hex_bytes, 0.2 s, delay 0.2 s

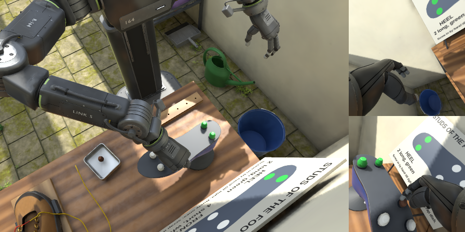R -12 664 191, 0 100 0, 85 0 -53, 0, tips 11 54 93, 19 39 104, 6 50 107, -9 36 48, -19 35 44. L 228 578 502, 0 100 -1, -76 0 65, 53, tips 13 -7 104, 20 -72 106, 5 -72 105, -8 -34 55, -18 -33 50. Base. Camera 864, -3 90 44, 100 4 0

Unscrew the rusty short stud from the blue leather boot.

7FD7FC7F08147F4C7FAFD8008008007E98067F88008008008017F981C7FA80681380A8027FF80080080058B800800800800800800800800800800800800800800800800800800
